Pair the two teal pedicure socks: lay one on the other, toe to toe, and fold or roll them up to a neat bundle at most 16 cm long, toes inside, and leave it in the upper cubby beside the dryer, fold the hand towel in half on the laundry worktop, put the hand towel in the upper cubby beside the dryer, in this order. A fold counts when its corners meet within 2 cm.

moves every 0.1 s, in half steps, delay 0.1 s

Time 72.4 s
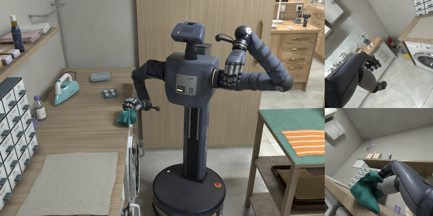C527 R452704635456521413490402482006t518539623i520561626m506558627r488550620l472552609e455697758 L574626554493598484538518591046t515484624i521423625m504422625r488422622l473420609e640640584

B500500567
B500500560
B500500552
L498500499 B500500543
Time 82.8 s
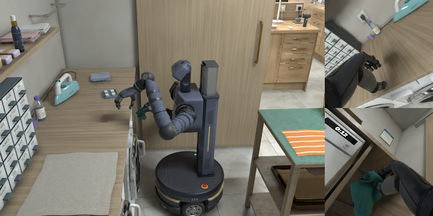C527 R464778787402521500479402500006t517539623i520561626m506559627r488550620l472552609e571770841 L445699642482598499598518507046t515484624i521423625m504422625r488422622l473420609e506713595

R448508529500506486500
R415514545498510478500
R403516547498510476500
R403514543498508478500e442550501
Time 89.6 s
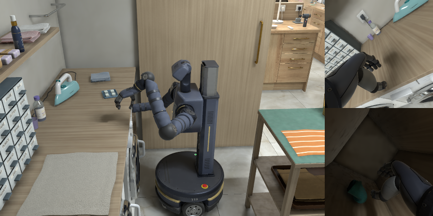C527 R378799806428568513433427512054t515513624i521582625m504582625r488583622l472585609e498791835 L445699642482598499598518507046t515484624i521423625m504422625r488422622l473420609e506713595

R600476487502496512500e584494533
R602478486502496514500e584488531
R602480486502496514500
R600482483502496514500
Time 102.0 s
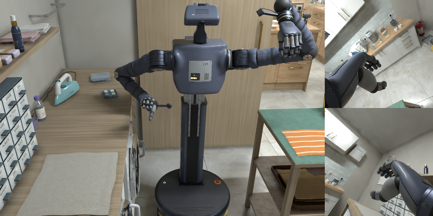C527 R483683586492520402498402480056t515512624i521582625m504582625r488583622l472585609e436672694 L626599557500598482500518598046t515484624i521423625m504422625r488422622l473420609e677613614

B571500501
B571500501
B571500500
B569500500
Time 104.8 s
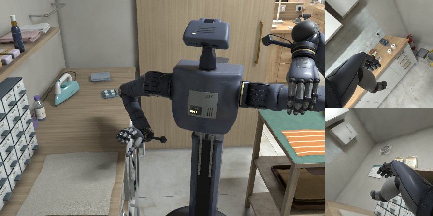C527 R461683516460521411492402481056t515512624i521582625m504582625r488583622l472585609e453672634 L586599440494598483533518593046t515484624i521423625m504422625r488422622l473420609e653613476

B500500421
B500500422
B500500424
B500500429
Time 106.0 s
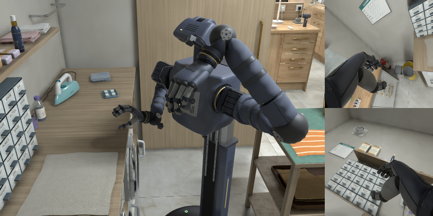C527 R447683571419521446483402489056t515512624i521582625m504582625r488583622l472585609e502672676 L512599441486598489577518561046t515484624i521423625m504422625r488422622l473420609e589613436

hold
hold
hold
hold
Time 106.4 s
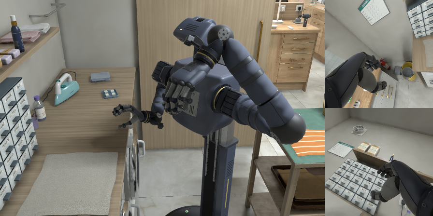C527 R447683572418521446483402489056t515512624i521582625m504582625r488583622l472585609e503672676 L511599441486598489578518560046t515484624i521423625m504422625r488422622l473420609e587613436

R464500475502498497500 L491514506t500501500i500499500m500499500r500499500l500499500 B500500500
R427500447505498493500 L480528511500498500500t500505500i500495500m500495500r500495500l500496500
R412500437507498490500 L473534511501496498500
R413500435508498488500 L472536512501496498500m500497500l500497500
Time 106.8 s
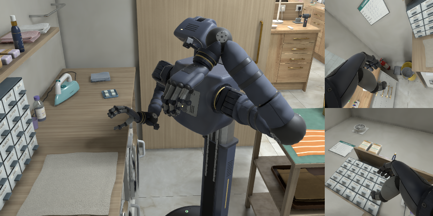C527 R437683565419524446480403487056t515512624i521582625m504582625r488583622l472585609e498683669 L509603443486598489577518561052t515487624i521420626m504419625r488419622l473417609e586614435

R415498437509498487500 L471538517501496498500
R418496439510496485500e442554440 L472540520501494498500
R423496442511494484500e419530452 L469544520500494500500
R426498445512496482500e401508461 L464548521502494501500
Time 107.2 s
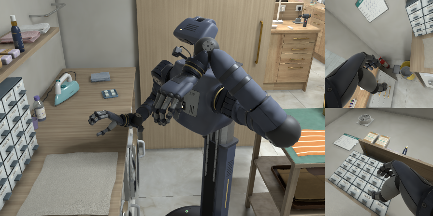C527 R421683552423534447472406481056t515512624i521582625m504582625r488583622l472585609e490693659 L503610446488599489575516564056t515488624i521418625m504418625r488418622l473415609e583615434

R436498451515496479500e392484470 L461548522503494499500
R445498460517496475500e393464480 L462548523501492498500
R452498467520496475500e396452482 L464546524501492498500
R459498472522498471500 L464546524501492498500
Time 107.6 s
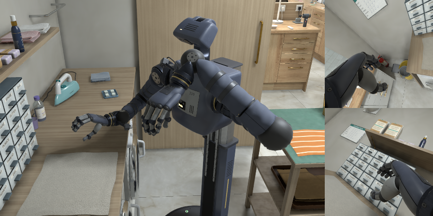C527 R407684542431551448458414470056t515512624i521582625m504582625r488583622l472585609e468691652 L495621451489599489572515568056t515489624i521418625m504418625r488418622l473415609e577616433

R462498474523498470500 L464546524501490498500
R464498475522496471500 L463546526503490499500e458500500
R467498477522496471500 L462548527503490499500e461490504
R470498477524496473500 L459550528501490498500e457486507
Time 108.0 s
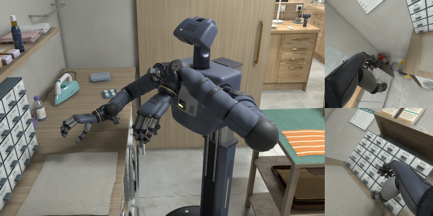C527 R398684536446572457443431456056t515512624i521582625m504582625r488583622l472585609e449680646 L487631456491599490567514573056t515489624i521418625m504418625r488418622l473415609e568617433

R472500474523492474500 L456554533501488498500e443490509
R472502471521490473500 L452558535501486498500e438486513
R470506470520486475500 L445566537503484499500e429488519
R473508469520482478500 L442568542503482499500e420482528
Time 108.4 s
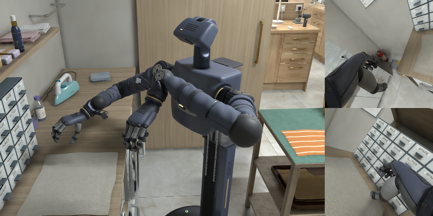C527 R392685530464588469433452443056t515512624i521582625m504582625r488583622l472585609e438673637 L478644463493599490560512579056t515489624i521418625m504418625r488418622l473415609e556614435

R477512470521480480500 L442572545504480498500e412492532
R482514470520476482500 L441570547504480498500e411488541
R482516470516474484500 L441572547503480499500e411500545
R482518470515474486500 L443570548503480499500e411516548
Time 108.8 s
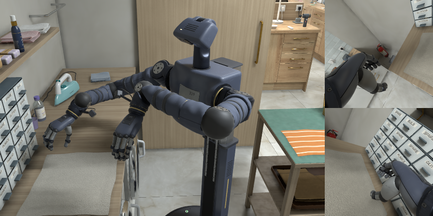C527 R388688524482596480438473426056t515512624i521582625m504582625r488583622l472585609e431669627 L465659472496600492548509587056t515489624i521418625m504418625r488418622l473415609e537612442

R480518469514472490500 L446572550503480499500e413514556
R478518468512472494500 L448572551503480499500e416518561
R480522469511472495500 L451570554503480499500e426530558
R479522471509470497500 L454568553503480499500
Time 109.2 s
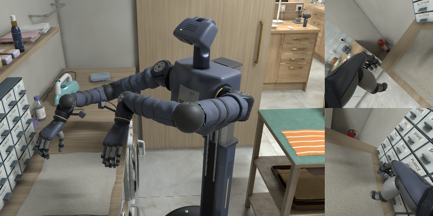C527 R384692517494599488453487413056t515512624i521582625m504582625r488583622l472585609e427667616 L452675483498600493533507594056t515489624i521418625m504418625r488418622l473415609e518615454

R479524471509468497500 L454566553503482499500
R479526471508468498500 L455566551504482501500e445562559
R480526472506466499500 L458562551503482502500e451588556
R482526473506464499500 L461560553502482501500e461598560
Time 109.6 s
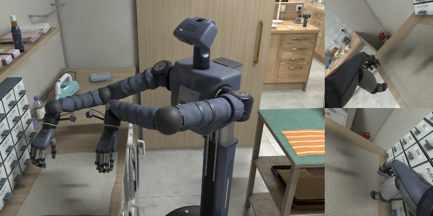C527 R379698511499600495475494403056t515512624i521582625m504582625r488583622l472585609e425666603 L442690495500600496519504598056t515489624i521418625m504418625r488418622l473415609e504626468

R482526473504464501500 L466560552502482501500e465578568
R484528477503468502500 L470554547502484501500
R490512486501480503500 L481528528502490501500
hold
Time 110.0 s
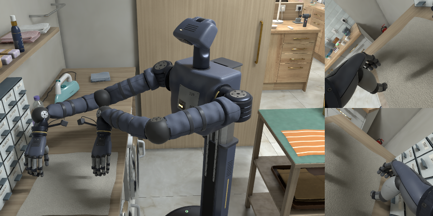C527 R375704505500600497501497400056t515512624i521582625m504582625r488583622l472585609e425662588 L434703506500600497505503600056t515489624i521418625m504418625r488418622l473415609e496643482

R500498500500500500500 L503498499
hold
R500500500
L498500499
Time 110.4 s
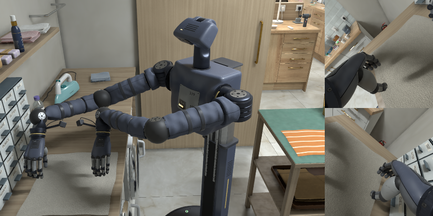C527 R375704505500600498504498400056t515512624i521582625m504582625r488583622l472585609e426662586 L433704507500600498504502600056t515489624i521418625m504418625r488418622l473415609e495644484

hold
R501510503 L499510504
R503528507 L500530510e499530512
R503540507 L500542510e501542513
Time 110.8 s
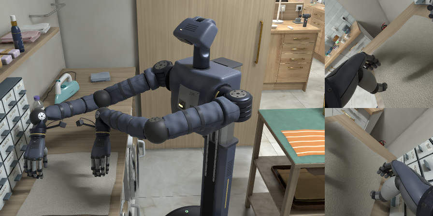C527 R375706505500600498504498400056t515512624i521582625m504582625r488583622l472585609e426663587 L433706508500600497504503600056t515489624i521418625m504418625r488418622l473415609e495647485

R499540504 L498540506e502538511
R499534502 L499532502e505534506
R500526500 L502528501e507530505
R503516499 L503518499e506522502
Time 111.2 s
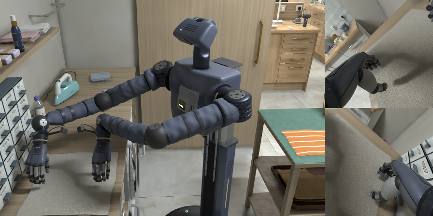C527 R375714506500600498504498400056t515512624i521582625m504582625r488583622l472585609e427666586 L433713509500600498504502600056t515489624i521418625m504418625r488418622l473415609e496653486

R503508499 L502508501
hold
hold
hold
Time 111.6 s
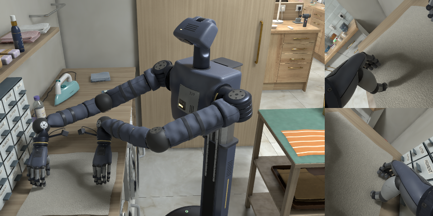C527 R375716506500600498504498400056t515512624i521582625m504582625r488583622l472585609e427666586 L433716509500600498504502600056t515489624i521418625m504418625r488418622l473415609e496656487

R500502500 L500502500
R500506500 L500506500
R500510500 L500510500
R500510500 L500512500
R500510500 L501512498
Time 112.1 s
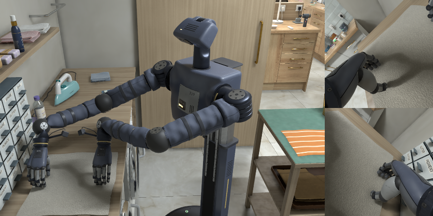C527 R375717506500600498504498400056t515512624i521582625m504582625r488583622l472585609e428667586 L433717509500600498504502600056t515489624i521418625m504418625r488418622l473415609e497656487

R500510500 L501512498
R500512500 L501514498
R500500500 L500500500
Rt500499501
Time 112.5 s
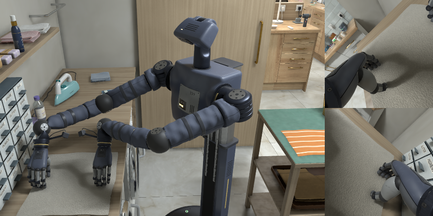C527 R375718506500600497504497400056t515512624i521582625m504582625r488583622l472585609e428667585 L433718509499600498504502600056t515489624i521418625m504418625r488418622l473415609e497657487

hold
hold
hold
hold
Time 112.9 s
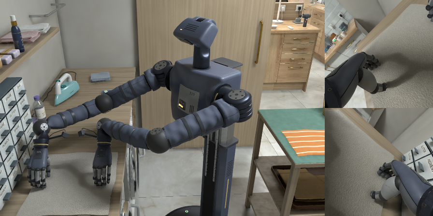C527 R375718506500600498504498400056t515512625i521582625m504582625r488583622l472585609e428667585 L433718509500600498504502600056t515489624i521418625m504418625r488418622l473415609e497657487

hold
R500504500 L500504500
R500506500t500504500i500495500m500495500r500495500l500495500 L501506498t500494500i500505500m500505500r500505500l500505500
hold
R498508499i500495500m500495500r500495500l500495500 L500506500i500505500m500505500r500505500l500505500
R498508499t500504500i500495500m500495500r500495500l500495500 L498508499t500495500i500505500m500505500r500505500l500505500
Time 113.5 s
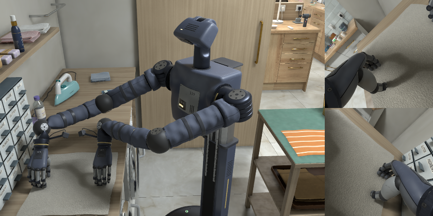C527 R375718506500600498504498400051t515513625i521578625m504578625r488579622l472580609e428667585 L433718509500600498504502600050t515487624i521421626m504421625r488422622l473420609e497657487

Rm500495500r500495500l500495500 Li500505500m500505500r500505500l500505500
R498510499t500505500i500496500m500495500r500495500l500495500 L499508497t500499500i500505500m500505500r500505500l500505500
Ri500496500m500495500r500494500l500495500 Lt500499500i500506500m500505500r500505500l500505500
R498510499t500506500i500496500m500495500r500494500l500495500 L499510497i500506500m500505500r500505500l500505500
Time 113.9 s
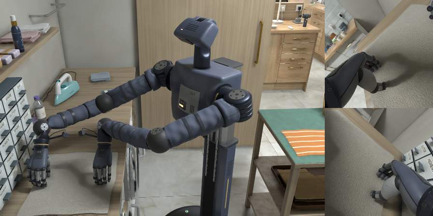C527 R375718506500600498504498400046t515513625i521574625m504574625r488573622l472575609e428667585 L433718509499600498504502600046t515486624i521425626m504426625r488427622l473426609e497657487

Ri500496500m500495500r500494500l500495500 Lt500499500i500506500m500505500r500505500l500505500
R498512499t500507500i500496500m500495500r500494500l500495500 Li500507500m500506500r500505500l500505500
Rt500508500i500496500m500495500r500494500l500495500 Li500507500m500506500r500505500l500505500
Rt500503499i500495500m500494499r500494500l500495500 Li500508499m500506499r500505500l500505500
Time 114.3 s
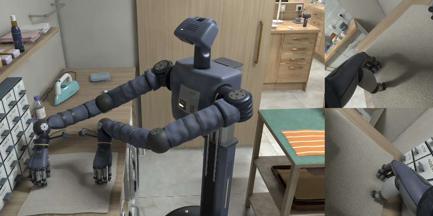C527 R375718506500600498504498400041t515513625i521570625m504569626r488565622l472568609e428667585 L433718509499600498504502600042t515487624i521430626m504431626r488434622l472432609e497657487

Ri500495500m500494499r500494500l500495500 Li500508499m500506499r500505500l500505500
R498510499i500495500m500495500r500494500l500495500 Li500508499m500506500r500506500l500505500
R498510499i500495500m500495500r500494500l501495500 L500508500r500506500l500505500
Ri500495500m500495500r500494500l501495500 Li500506500m500505500r500506500l500505500
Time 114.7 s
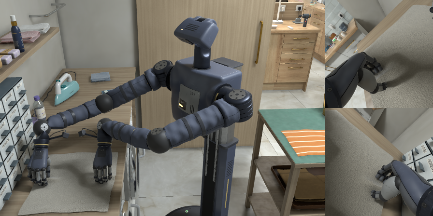C527 R375718506500600498504498400036t515513624i521564625m504563625r488558622l472562609e428667585 L433718509499600498504502600035t515487624i521438626m504438625r488441622l472439609e497657487

Ri500494500m500495500r500494499l500495500 Li500506500m500506500r500506500l500505500
Ri500494500m500495500r500494499l500495500 Li500507500r500506500l500505500
Ri500494500m500495500r500495500l500495500 L500510500i500508499m500506499r500506500l500505500
Ri500493499m500494499l500495500 Li500508499m500506500r500505499l500505500
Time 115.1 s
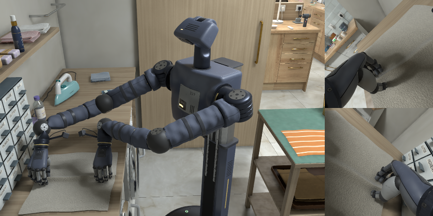C527 R375718506500600498504498400029t515514624i521558626m504558626r488549621l472554609e428667585 L433718509499600497504503600029t515488624i521444627m504444626r488449622l472446609e497657487

Ri500493499m500494499l500495500 L499510502i500508498m500506500l501504500
Ri500494499m500495500 Lm500505500
Ri500495499m500496500 Lt500487499i499504499m500502499
Ri500495499m500495500 Lt501470495i498511496m500505497
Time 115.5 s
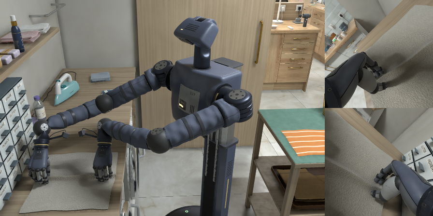C527 R375718506500600498504498400022t515514624i521550625m504551625r488547622l472549609e428667585 L433718509499600498504502600021t515487624i522452625m504450626r488453621l473451609e497657487

Rt501513499i500498499m500499499 Lt503456487i497519491m500509495
R499508502t502530495i499490496m500496498 Lt505457482i498519489m501512494
Rt504543486i498483491m500492495 Lt505460482m501511495
Rt505541482i497480489m501489494 L498508496
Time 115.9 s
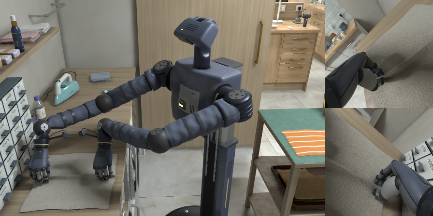C527 R375719506500600498504498400008t515524624i521546624m504548624r488547622l472549609e428667585 L433719510500600498504502600001t515472623i521456623m504455623r488453621l473451609e497657488

R498508496t504539482m502489495 Lt505461482
R498510496i497481489 L499510494
Rt504539482
Rt505540481
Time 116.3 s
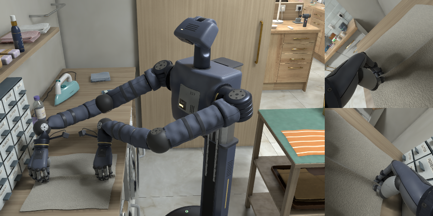C527 R375719507500600498504498400000t516530623i521545624m503545624r488547622l472549609e428667585 L433719510499600498505502600001t516470623i521454624m505455624r488453621l473451609e497657488

Rm502491495
hold
hold
hold
R499488497 L499488494
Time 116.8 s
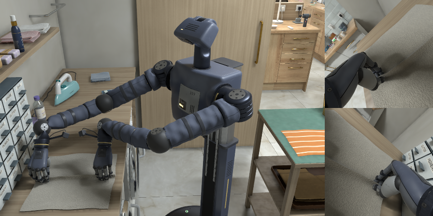C527 R375719507500600498504498400000t516530623i521546624m505545624r488547622l472549609e428667585 L433719510499600498504502600001t516470623i521454624m505455624r488453621l473451609e497658488

R499466497 L499466494
R499450497t504539481 L498452499t504461481i497521488
R503448499 L502450501
R503468499 L503468502
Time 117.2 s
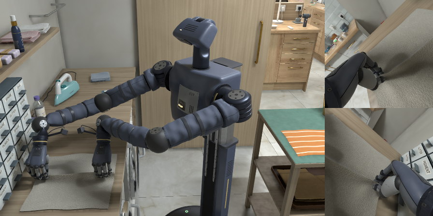C527 R375713506500600498504498400000t516531623i521546624m505546624r488547622l472549609e427666587 L433713509500600498504502600000t516470623i521454624m505455624r488453621l473451609e496655486

R500490500
R498500499 L498500499
hold
hold
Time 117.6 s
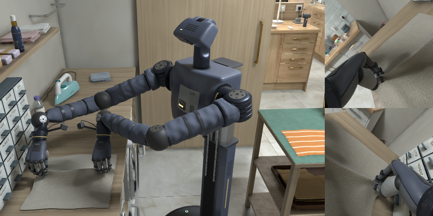C527 R375709506500600498504498400000t516531623i521546624m505546625r488547622l472549609e426664587 L433709509500600498504502600000t516470623i521454624m505455624r488453621l473451609e496653486

hold
hold
hold
R500496500 L500494500
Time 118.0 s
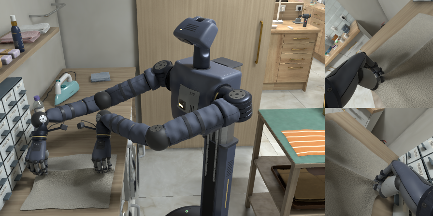C527 R375709506500600498504498400000t516531623i521546624m505546625r488547622l472549609e426664587 L433709509500600498504502600000t516470623i521454624m505455624r488453621l473451609e496653486

R500468500 L501468498500502500500
R499436502497500501500 L501438498e495460489
R499422502 L501424496497502501500e494448491
R501424503497502501500 L500424493496504499500e498438489
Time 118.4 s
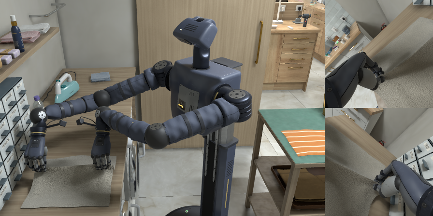C527 R375702506500600497504497400000t516531623i521546624m505546625r488547622l472549609e425662588 L433702509500600497505503600000t516470623i521454624m505455624r488453621l473451609e496649484

R501426503496506499500 L501426491496506499500e498430489
R498424506496508499500e490474515 L499426484496508499500e503428485
R497420508493516500500e490472525 L496420471494516501500e510432475
R498418511492526502500 L492418458492524502500e519438465
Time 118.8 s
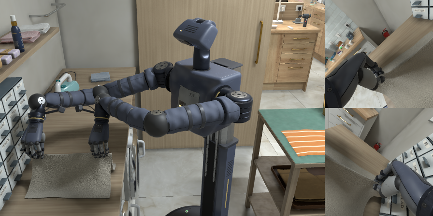C527 R375685507500600494500494400000t516531623i521546624m505546625r488547622l472549609e423657591 L433685506500600494510506599000t516469623i521454624m505455624r488453621l473451609e496634482

R499432512492532502500 L491430450492528502500t504461481e526448459
R496440512489534502500 L487440445491530503500e531456456
R498456513489534502500 L484456443491530503500
R501468513489534502500 L481468446489530505500
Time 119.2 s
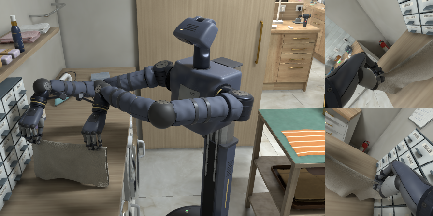C527 R374670509496599487478487403000t516532623i521546624m505546625r488547622l472549609e422653599 L430670496496599488529513595000t516469623i521453624m505455624r488453621l473451609e501622473

R505478511488534504500 L480476448488530506500
R509484511489534505500 L480482448488532506500
R510488510489534505500 L477488448488532506500
R513496506488534506500 L475494449490530508500
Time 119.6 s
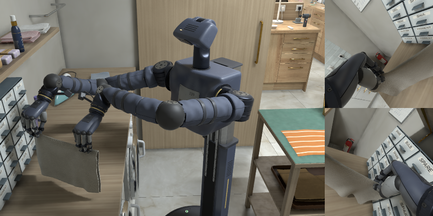C527 R374664512488597480452477416000t516532623i521546624m505546625r488547622l472549609e422656608 L425663482488597480552523582000t517469623i521453625m505455624r488453621l473451609e509619462

R514500505490534508500 L474500450490530508500
R515500503492534509500 L472502452490532510500
R518500502492534509500 L470502452492532512500
R520500502492532509500 L472502456492530512500
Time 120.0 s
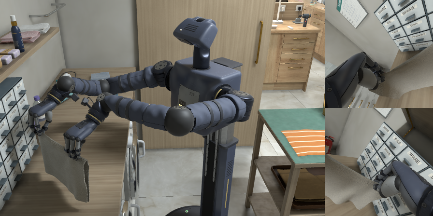C527 R377663513478595477435468431000t515532623i521546624m505546625r488547622l472549609e423659611 L419663473479595477566531568000t517469623i521453625m505455624r488453621l473451609e514620456

R514500500494518505500 L482500473494518508500
R504498501 L494500491
R498498503500502500500
hold
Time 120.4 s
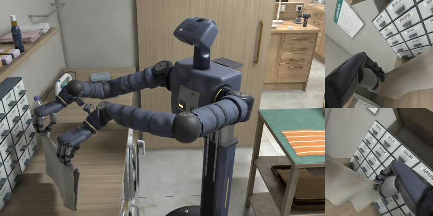C527 R379663513470593476428462442000t515532623i521546624m505546625r488547622l472549609e424661611 L415663467470593477573537557000t517468623i521453625m505455624r488453621l473451609e518622452

hold
hold
R501500498
L501500498
